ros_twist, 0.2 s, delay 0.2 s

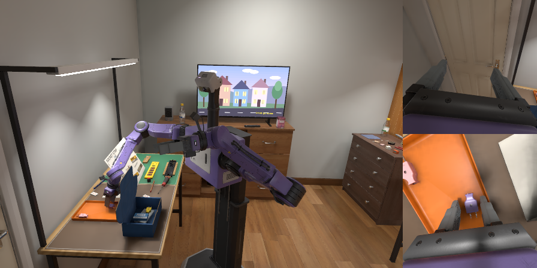R 553 -324 821, 18 -20 -96, -74 -67 0, 43. L 498 325 1385, 98 -19 -7, -20 -93 -30, 94. Base. Camera 790 1010 1687, -52 -79 -32, -84 55 2

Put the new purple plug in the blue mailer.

right_twist: {linear: {x: 0.001, y: -0.001, z: -0.006}, angular: {x: 0.00, y: 0.02, z: -0.01}}
right_gripper: {position: 0.043}
left_twist: {linear: {x: 0.000, y: 0.000, z: 0.000}, angular: {x: 0.00, y: 0.00, z: 0.00}}
left_gripper: {position: 0.094}
cmd_vel: {linear: {x: 0.000, y: 0.000}, angular: {z: 0.00}}
